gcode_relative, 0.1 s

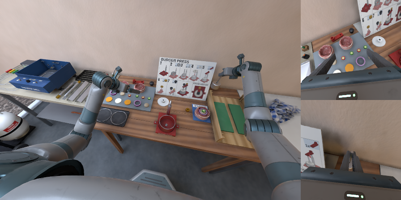R 918 -401 167, 73 7 -68, 9 -100 0, 11. L 640 260 153, 63 -23 -74, -34 -94 0, 128. Base. Camera 134 15 664, 64 13 -76, 20 -98 0

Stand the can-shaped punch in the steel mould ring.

T1 G91 G1 X-12.0 Y2.7 Z12.4 A0.2 B-0.2 C1.4 S0.0
